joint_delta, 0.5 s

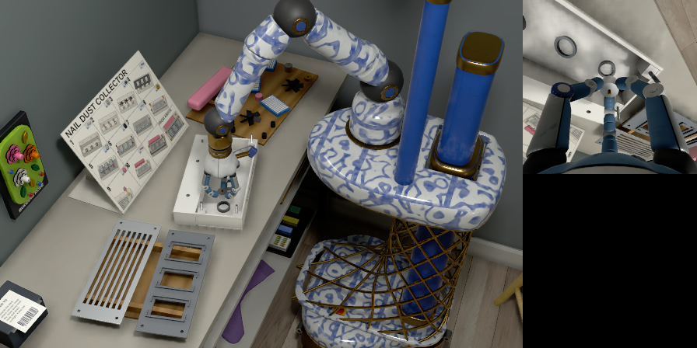R joints -39 39 1 111 -2 29 -64, 399 275 85, 1 0 -100, -26 97 0, 22, tips 0 -19 146, 16 9 146, -17 9 146. Torso joints 580. Base. Camera -214 1438 1462, 28 -65 -71, -92 -38 -1

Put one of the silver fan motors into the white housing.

R508507503506496485498485t500514494i485490492m515489492 T501 B500500500
